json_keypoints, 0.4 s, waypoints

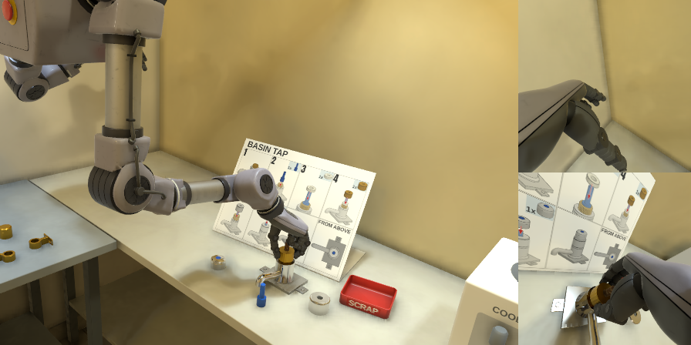R 389 -354 82, -1 0 -100, 87 -49 -1, 31, tips 13 24 124, 23 70 125, 5 70 125, -12 42 56, -28 39 51. L 535 447 426, 46 -18 -87, -52 -85 -10, 96, tips 15 12 123, 26 -105 124, 5 -106 125, -16 -106 122, -40 -102 103. Base. Camera -436 -921 671, 72 59 -36, 66 -75 8
{"right": {"points": [389.8, -353.3, 201.9, 366.3, -341.2, 82.1, 411.0, -366.2, 81.8], "thumb": [13.4, 23.9, 124.1], "index": [22.6, 70.3, 125.2], "middle": [5.0, 69.9, 125.2], "ring": [-11.7, 42.3, 55.7], "little": [-27.5, 39.3, 51.5]}, "left": {"points": [480.4, 468.1, 530.7, 505.1, 397.3, 420.5, 565.4, 495.8, 431.8], "thumb": [15.0, 12.0, 123.1], "index": [25.9, -105.4, 124.4], "middle": [5.0, -106.2, 125.3], "ring": [-16.1, -106.3, 121.7], "little": [-39.7, -102.0, 103.2]}, "base": [0.0, 0.0, 0.000]}

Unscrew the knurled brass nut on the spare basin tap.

{"right": {"points": [389.9, -353.0, 202.0, 372.9, -360.1, 82.1, 406.7, -346.8, 82.0], "thumb": [18.8, 61.0, 109.0], "index": [20.6, 50.8, 119.4], "middle": [5.0, 51.3, 118.2], "ring": [-11.5, 41.5, 56.5], "little": [-27.2, 38.8, 52.0]}, "left": {"points": [480.9, 468.0, 531.0, 505.9, 397.3, 420.8, 566.0, 495.8, 432.3]}, "base": [-0.1, -0.1, 0.000]}
